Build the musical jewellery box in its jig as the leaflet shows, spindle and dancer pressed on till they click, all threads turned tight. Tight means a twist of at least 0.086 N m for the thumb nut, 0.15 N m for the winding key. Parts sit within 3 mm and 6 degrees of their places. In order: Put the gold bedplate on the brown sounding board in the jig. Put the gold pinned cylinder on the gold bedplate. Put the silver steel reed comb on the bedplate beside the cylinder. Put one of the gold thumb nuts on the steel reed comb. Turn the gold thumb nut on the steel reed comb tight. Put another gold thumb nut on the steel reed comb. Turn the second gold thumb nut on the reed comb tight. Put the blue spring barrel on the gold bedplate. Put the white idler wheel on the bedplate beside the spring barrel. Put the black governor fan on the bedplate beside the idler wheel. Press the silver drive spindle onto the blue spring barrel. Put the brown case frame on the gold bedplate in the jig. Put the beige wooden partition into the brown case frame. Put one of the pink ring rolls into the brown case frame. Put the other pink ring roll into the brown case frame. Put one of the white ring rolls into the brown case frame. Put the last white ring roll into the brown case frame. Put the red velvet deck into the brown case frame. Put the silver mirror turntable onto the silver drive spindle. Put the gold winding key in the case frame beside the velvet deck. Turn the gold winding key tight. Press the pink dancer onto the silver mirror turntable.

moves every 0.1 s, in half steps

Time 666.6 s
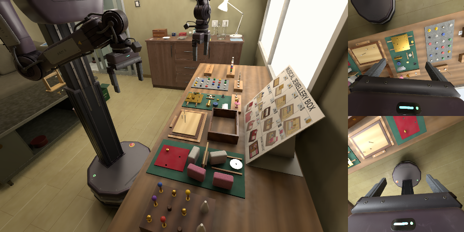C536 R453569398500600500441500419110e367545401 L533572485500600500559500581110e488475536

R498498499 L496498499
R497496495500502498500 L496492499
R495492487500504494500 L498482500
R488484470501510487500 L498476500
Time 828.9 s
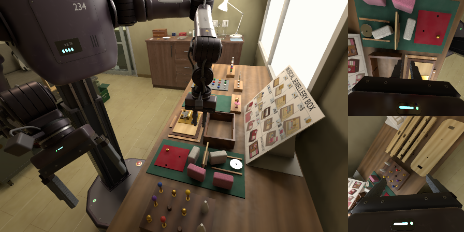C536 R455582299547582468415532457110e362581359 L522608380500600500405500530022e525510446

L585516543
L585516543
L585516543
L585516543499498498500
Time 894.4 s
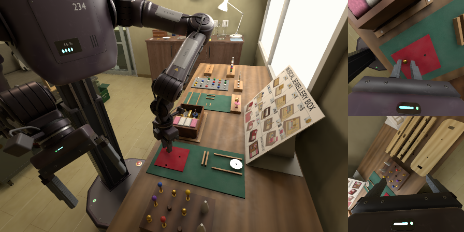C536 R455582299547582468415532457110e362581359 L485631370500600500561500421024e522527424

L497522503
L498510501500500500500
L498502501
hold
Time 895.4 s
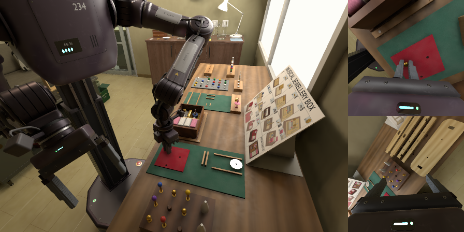C536 R455582299547582468415532457110e362581359 L485634370500600500561500421012e521529424

hold
hold
L499482503e503486497
L499460503
L501432510
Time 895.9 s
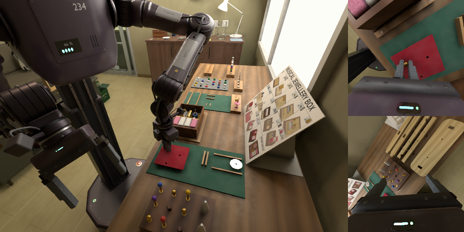C536 R455583299547583468415532457110e362581359 L485632370500600500561500421011e522526424

L506412523
L515418550
L522440577
L529466596
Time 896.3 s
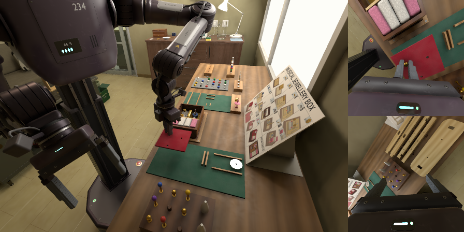C536 R455583299547582468415532457110e362581359 L489614380500600500561500421011e525517438

L532486603e491474620
L532496605
L532500603
L532500603
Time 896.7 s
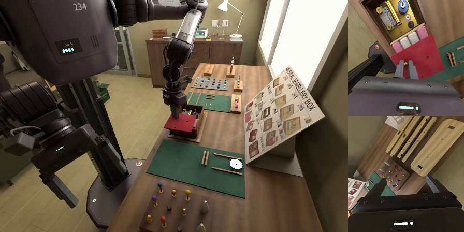C536 R455582299547582468415532457110e362581359 L495612400500600500561500421011e520513466

L532498603
L531498601
L527500596
L521506573
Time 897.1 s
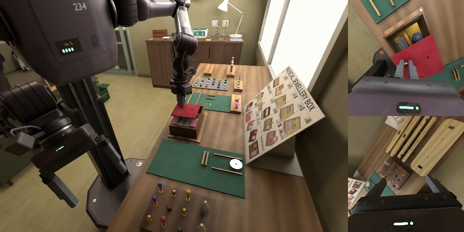C536 R455582299547582468415532457110e362581359 L503612426500600500561500421011e502510492

L515510548
L506514523
L500514506
L498512501
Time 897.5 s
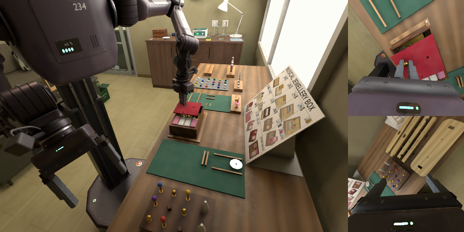C536 R455582299547583468415531457110e362581359 L505615432500600500561500421011e497509496

L498506501
L497502499
hold
hold
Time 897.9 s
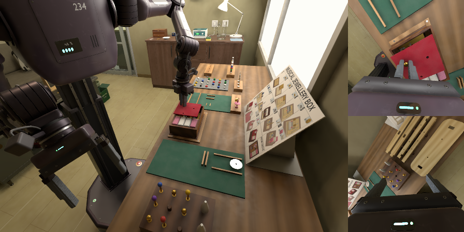C536 R455582299547583468415531457110e362581359 L505617432500600500561500421011e498509496

hold
hold
hold
hold
L496498499
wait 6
L503500501495500498500
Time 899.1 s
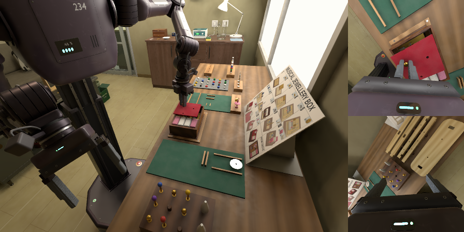C536 R455582299547582468415531457110e362581359 L505617432500600500561500421011e498509496

L506502504487500494500
L508502506485500493500
L509502507485500493500e454496531
L506504506487500494500
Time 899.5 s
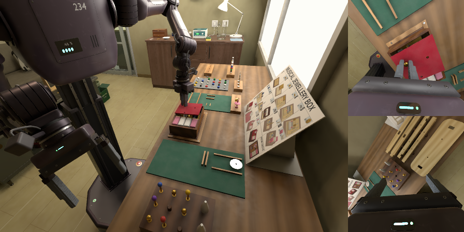C536 R455582299547582468415532457110e362581359 L507617433504600491561491421011e490508502

L505506502492500494500
L500508500
L497508499
L496504501
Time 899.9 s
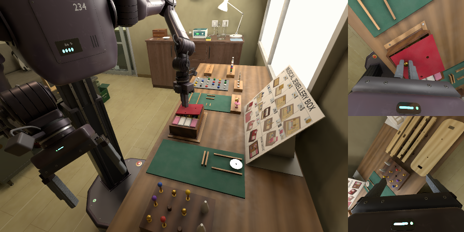C536 R455582299547583468415531457110e362581359 L508619434507599486561485422011e488508503

L495502504
L496500506
L496500506
L497504503
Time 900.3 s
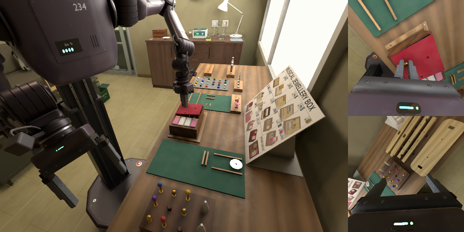C536 R455582299547582468415532457110e362581359 L508620435507599486560485422011e487507503

L496506501505500502500
L497506499510500505500
L499508498515500507500
L499506498518500509500
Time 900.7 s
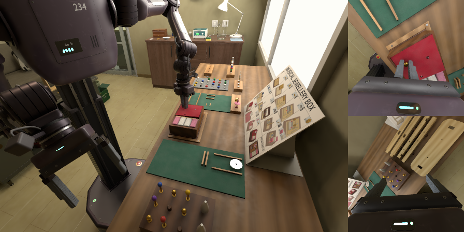C536 R455582299547583468415531457110e362581359 L508622435504600492561491421011e494509499

L499504496515500507500
L499504496510500503500
L499502498504500501500
hold
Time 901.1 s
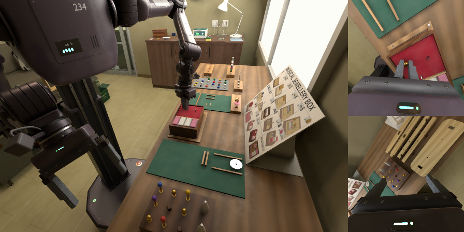C536 R455582299547582468415532457110e362581359 L508623434499600501561501421012e500510494

hold
hold
L497502499500500500510
L497502499500500500508
hold
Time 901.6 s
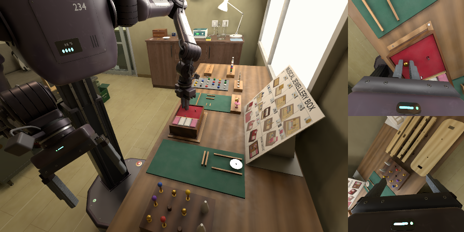C536 R455582299547582468415531457110e362581359 L508623434499600501561501421022e501510493

hold
L498496501
L498484501
L501468496500500500536
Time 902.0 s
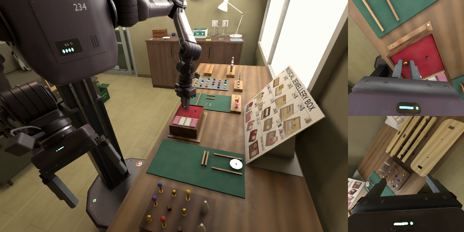C536 R455582299547583468415531457110e362581359 L508621434499600501561502421020e500510494

L510452475500496500500
L522444452500494500500
L534462429500492500500
L544486413500490500500
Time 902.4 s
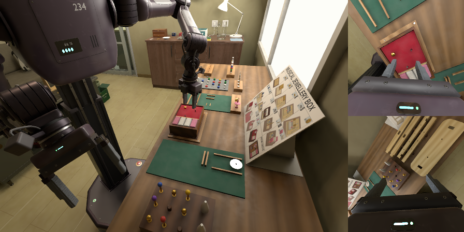C536 R455582299547582468415532457110e362581359 L515612422499600501565501424056e505510489

L546498408500490500500e570500410
L546500408500488500500e561498407
L547498410499488498500e549498411
L543498411499490498500
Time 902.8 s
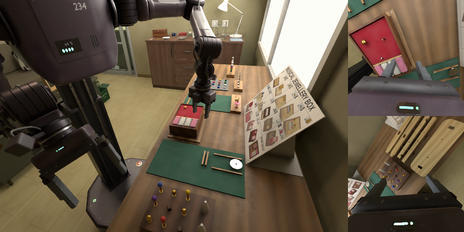C536 R455582299547583468415531457110e362581359 L524612404499600501571502429056e519510469

L544496408499490498500
L544498408499490498500
L547498410497490499500
L545498410498488501500e513502409
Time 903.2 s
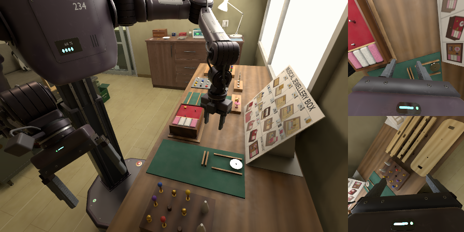C536 R455582299547583468415531457110e362580359 L536612381499600500577501436056e525512449

L545498410499488498500
L547498410499490498500
L545502410499490498500
L544512413499488498500
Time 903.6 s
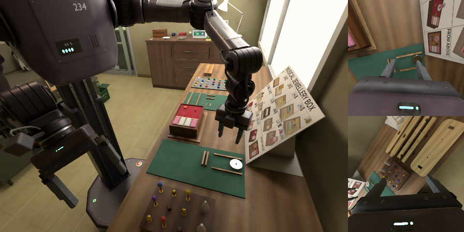C536 R455582299547582468415531457110e362581359 L547613361499600500582501443056e525513427

L538536426499490498500
L529560443499494498500
L519568468499496498500
L507560491
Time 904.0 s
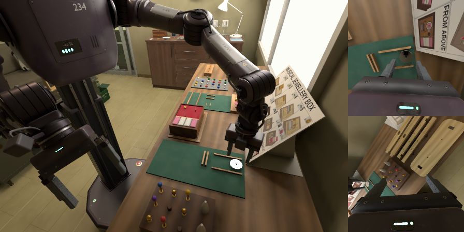C536 R455583299547583468415532457110e362581359 L552626349499600500584501446056e518522407

L503540501
L499520504
L499508503
hold
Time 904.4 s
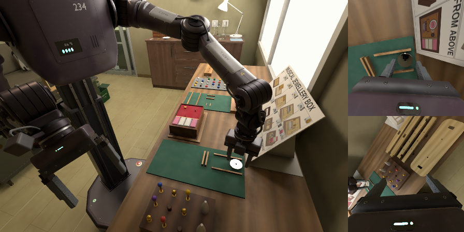C536 R455582299547582468415532457110e362581359 L553631350500600500584500446056e515526404

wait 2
L497498503
hold
L498498505
hold
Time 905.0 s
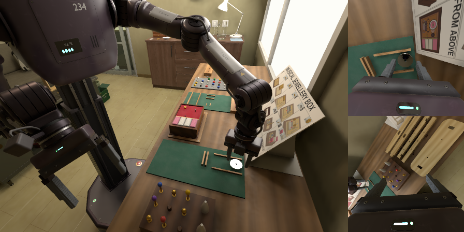C536 R455582299547582468415532457110e362581359 L553631350500600500584500446056e515526404

L497498503
hold
L497498503
hold
L497502503
L494512502
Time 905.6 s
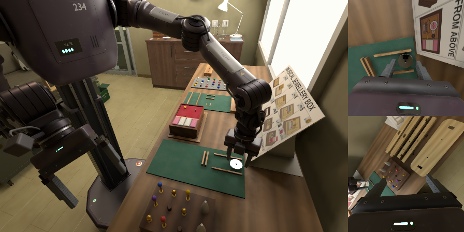C536 R455582299547582468415532457110e362581359 L553631350500600500584500447056e515527405

L494518502
L497516503
L496510501
hold
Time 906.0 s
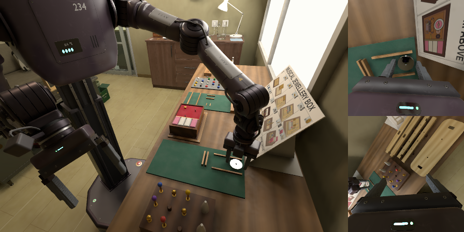C536 R455582299547583468415532457110e362581359 L552635350500600500585500447056e514529403

hold
L497498503500500500492
hold
hold
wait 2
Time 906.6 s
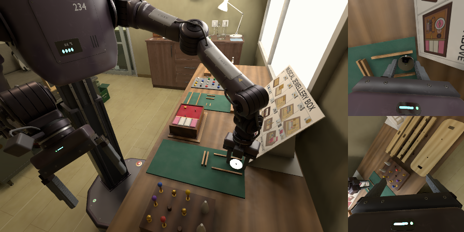C536 R455582299547582468415532457110e362581359 L552635350500600500584500446047e514529403

L497498503500500500492
hold
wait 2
L499498503500500500492
hold
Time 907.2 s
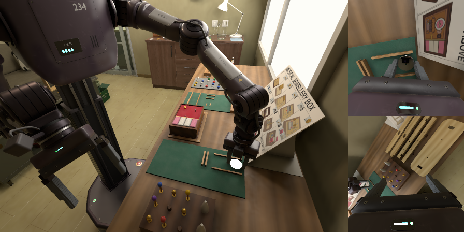C536 R455582299547582468415532457110e362581359 L552635350500600500584500446046e514529403

hold
L496482501
L497462503
L495436510e528456531
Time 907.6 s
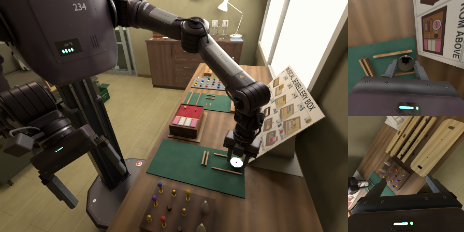C536 R455583299547583468415532457110e362581359 L552631350500600500584500446046e516527405

L489418518500498500500e533444546
L482420538500486500500
L476436559500472500500
L470460578500460500500
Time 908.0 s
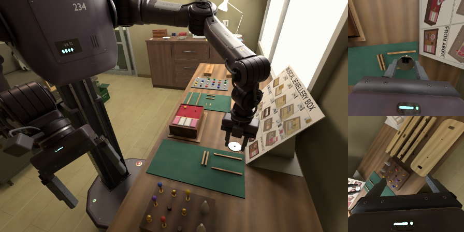C536 R455582299547582468415532457110e362581359 L550617356501600500588499453046e523516421

L464480591501452502500
L461494594501450502500
L459498597501452502500
L459498595500454500500e490498594
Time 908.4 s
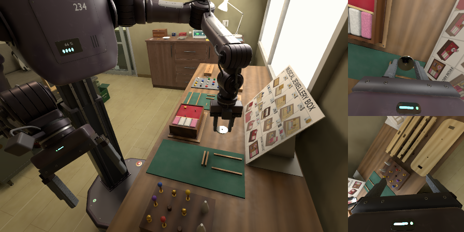C536 R455582299547583468415532457110e362581359 L541613379500600500600500492046e525516445

L461498594500452500500e485492590
L461500594500452500500
L460500597501454502500
L461498596501454502500
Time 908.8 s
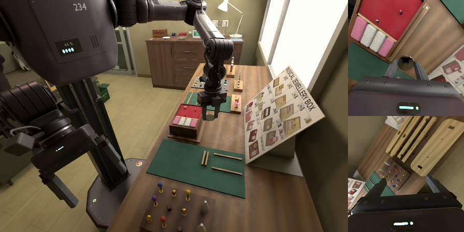C536 R455582299547583468415532457110e362581359 L533613400500600500596500528046e519515467

L462498592500454500500
L467498581500460500500
L472500567500468500500
L481506543500478500500
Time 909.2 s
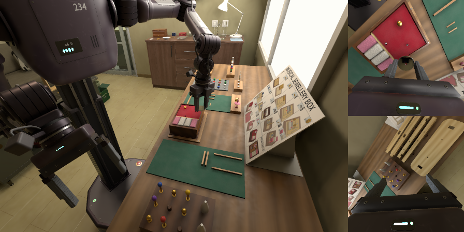C536 R455582299547582468415532457110e362581359 L526613418500600499583500556046e510512483

L487514524501486502500
L493516511
L497514503
L497508499
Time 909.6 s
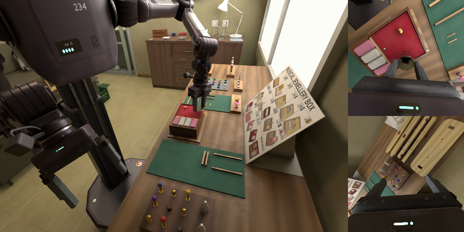C536 R455582299547583468415531457110e362581359 L525617422499600500579501561046e509512485

L497504499
L498502501
hold
hold
hold
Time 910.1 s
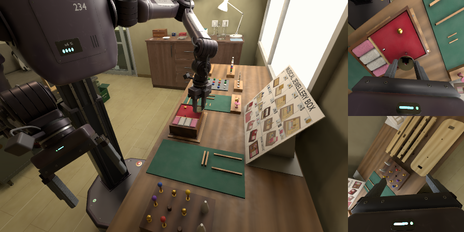C536 R455582299547583468415531457110e362581359 L525618422499600500579501561046e509513485

L497498499
hold
L497498497
L499498496
hold
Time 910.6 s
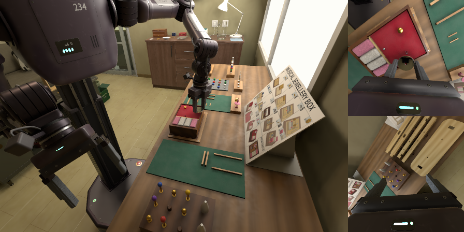C536 R455582299547583468415531457110e362581359 L525618421499600500579501561046e509513484

L497498499
hold
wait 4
L491500510501500497500
L483500519
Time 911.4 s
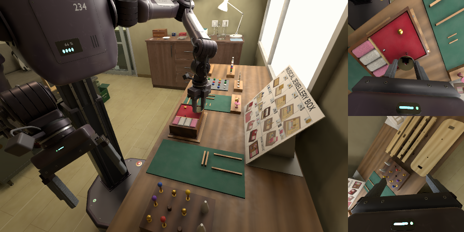C536 R455582299547583468415531457110e362581359 L524618422500600500579500561046e509513485

L479500524
L479502524
L486506515
L493508505
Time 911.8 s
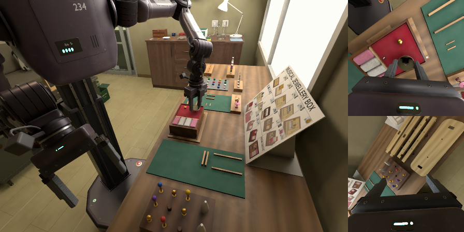C536 R455582299547582468415531457110e362581359 L521619427500600500579500561046e506512488

L497512499
L497516499
L498514501
L498508501
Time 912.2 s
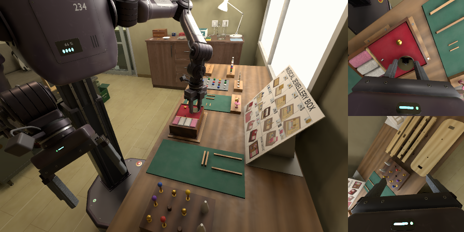C536 R455582299547583468415531457110e362581359 L521622427500600500579500561046e507512487

hold
L497500499
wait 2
L497500499500500500510
L497500499500500500507
hold
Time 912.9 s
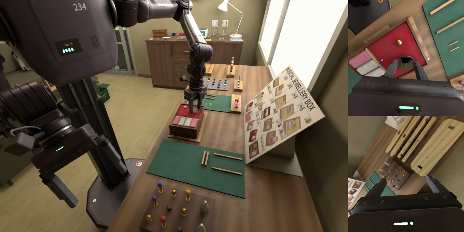C536 R455582299547582468415531457110e362581359 L521622426500600500579500561046e507513487

hold
L498500501
hold
L496490501
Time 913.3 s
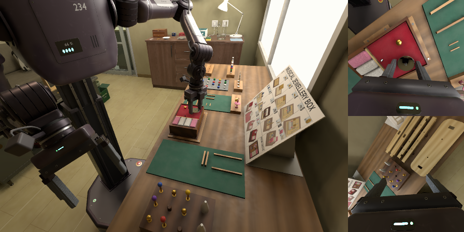C536 R455582299547583468415531457110e362581359 L521623426500600500579500561053e507513487

L496474499
L497452499
L497426499
L498424501
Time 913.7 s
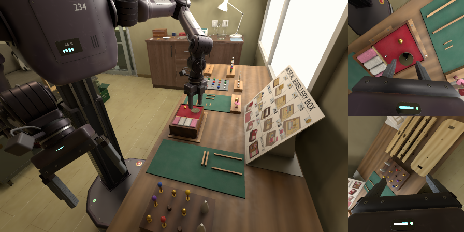C536 R455582299547582468415531457110e362581359 L521613426500600500579500561053e504510490

L498444501
L498468501
hold
hold
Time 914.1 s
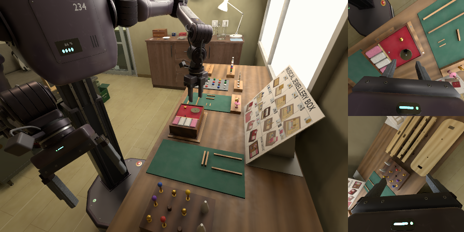C536 R455582299547582468415532457110e362581359 L521605426500600500579500561053e502509492

hold
hold
hold
B500501500
B497508500
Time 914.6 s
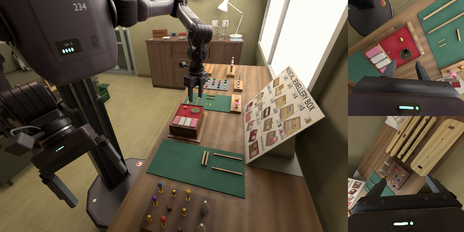C536 R455582299547582468415532457110e362581359 L521605427500600501579499561053e502509492

B491521500
L499498504 B486534501
B485539501
B486536501
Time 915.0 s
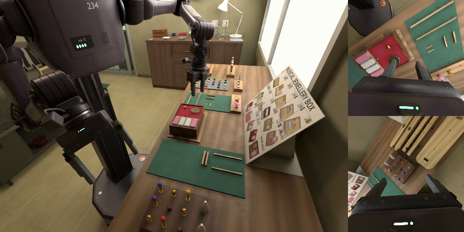C536 R459582312547582468415532457110e366581371 L525604440500600501579499561053e506509505

B490526501
hold
hold
hold
